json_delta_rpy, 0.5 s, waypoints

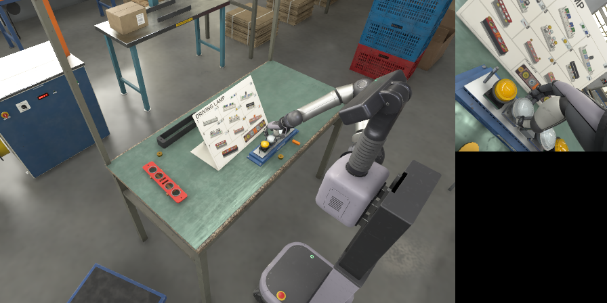R 501 -198 878, 0 0 -100, 100 2 0, 32, tips 13 16 105, 20 61 105, 5 61 105, -9 36 47. Base. Camera -62 721 1915, 46 -50 -74, -72 -69 1

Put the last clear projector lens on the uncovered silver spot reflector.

{"arm": {"position": {"x": -0.4, "y": -0.3, "z": -1.5}, "rotation": {"roll": 0.0, "pitch": 0.2, "yaw": 0.0}, "grip": 0.53, "thumb": {"thumb_x": -0.1, "thumb_y": -5.6, "thumb_z": 0.2}, "index": {"index_x": 0.3, "index_y": 4.5, "index_z": 0.0}, "middle": {"middle_x": -0.1, "middle_y": 5.8, "middle_z": 0.6}, "ring": {"ring_x": 0.0, "ring_y": -1.0, "ring_z": 0.0}}, "base": {"forward": -0.2, "left": -0.1, "turn_left": 0.0}}
